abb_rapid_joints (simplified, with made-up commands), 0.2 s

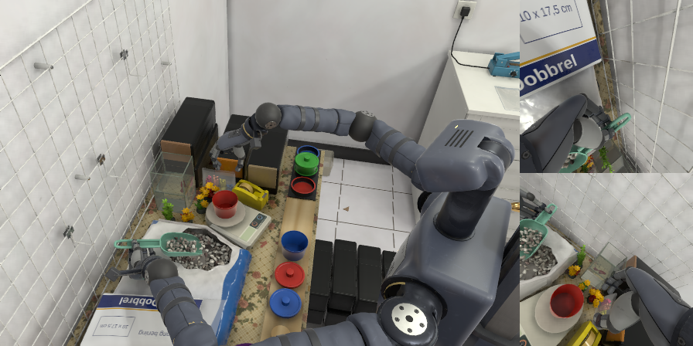R joints 85 31 -71 81 67 -69 27, 678 -112 187, 4 4 -100, 93 38 5, 45, tips 15 17 125, 24 76 125, 6 76 125, -10 40 66, -21 39 60. L joints 91 47 -107 80 -103 23 -6, 752 236 124, 78 -62 -6, -17 -30 94, 0, tips 15 -39 124, 20 -53 125, 5 -51 126, -12 -49 120, -27 -47 108. Torso joints 513. Base. Camera 125 691 1044, 36 -65 -67, -86 -50 3
T_ROB_R: MoveAbsJ [85.3,31.4,-71.2,80.7,66.7,-68.7,26.8], v10, fine, tool0;
T_ROB_R: g_MoveTo 44.7;
T_ROB_R: Set_thumb [15.3,16.7,124.6];
T_ROB_R: Set_index [23.8,76.5,125.4];
T_ROB_R: Set_middle [6.3,76.3,125.2];
T_ROB_R: Set_ring [-9.6,40.5,66.0];
T_ROB_R: Set_little [-21.4,39.0,59.8];
T_ROB_L: MoveAbsJ [91.0,47.3,-106.8,79.6,-102.6,23.1,-5.5], v10, fine, tool0;
T_ROB_L: g_MoveTo 0.0;
T_ROB_L: Set_thumb [15.4,-38.6,124.1];
T_ROB_L: Set_index [20.1,-53.1,125.3];
T_ROB_L: Set_middle [4.8,-51.1,125.6];
T_ROB_L: Set_ring [-11.9,-49.4,120.4];
T_ROB_L: Set_little [-26.9,-46.7,107.8];
Set_torso [513.0];
Set_base [0.0,0.0,0.0];

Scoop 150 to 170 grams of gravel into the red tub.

T_ROB_R: MoveAbsJ [85.7,31.6,-72.4,80.7,67.1,-67.9,27.1], v30, fine, tool0;
T_ROB_R: g_MoveTo 44.3;
T_ROB_R: Set_thumb [15.4,16.7,124.6];
T_ROB_R: Set_index [24.0,75.8,125.5];
T_ROB_R: Set_middle [6.3,75.8,125.4];
T_ROB_R: Set_ring [-10.5,40.5,65.6];
T_ROB_R: Set_little [-21.1,38.7,60.0];
T_ROB_L: MoveAbsJ [90.7,47.1,-106.9,79.0,-101.9,22.8,-6.2], v20, fine, tool0;
T_ROB_L: Set_thumb [16.5,-65.6,112.1];
T_ROB_L: Set_index [19.6,-38.7,119.2];
T_ROB_L: Set_middle [4.2,-42.9,121.6];
T_ROB_L: Set_ring [-11.5,-47.2,119.3];
T_ROB_L: Set_little [-26.1,-43.2,106.2];
Set_torso [516.6];
Set_base [0.1,0.0,0.0];
